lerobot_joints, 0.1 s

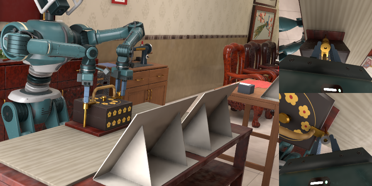R joints 96 39 -97 110 -87 85 -150, 420 -130 1000, 0 0 -100, 66 -75 0, 29. L joints 110 33 -115 109 102 -72 150, 421 120 996, -1 0 -100, 99 -17 -1, 29. Torso joints 435. Base. Camera 1483 -1350 1406, -53 82 -22, 83 56 9
{"right_j1.pos": 95.6, "right_j2.pos": 38.5, "right_j3.pos": -97.1, "right_j4.pos": 110.0, "right_j5.pos": -87.0, "right_j6.pos": 85.0, "right_j7.pos": -150.4, "right_grip.pos": 27, "left_j1.pos": 109.7, "left_j2.pos": 33.4, "left_j3.pos": -115.0, "left_j4.pos": 108.9, "left_j5.pos": 102.1, "left_j6.pos": -71.9, "left_j7.pos": 150.1, "left_grip.pos": 26, "t1.pos": 434.9, "forward.pos": 0.0, "left.pos": 0.0, "turn_left.pos": 0.0}

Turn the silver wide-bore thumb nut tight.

{"right_j1.pos": 95.5, "right_j2.pos": 38.5, "right_j3.pos": -97.1, "right_j4.pos": 110.0, "right_j5.pos": -87.1, "right_j6.pos": 84.9, "right_j7.pos": -149.4, "right_grip.pos": 22, "left_j1.pos": 109.7, "left_j2.pos": 33.3, "left_j3.pos": -114.9, "left_j4.pos": 108.8, "left_j5.pos": 102.1, "left_j6.pos": -72.1, "left_j7.pos": 149.2, "left_grip.pos": 22, "t1.pos": 434.8, "forward.pos": -0.1, "left.pos": 0.0, "turn_left.pos": 0.0}
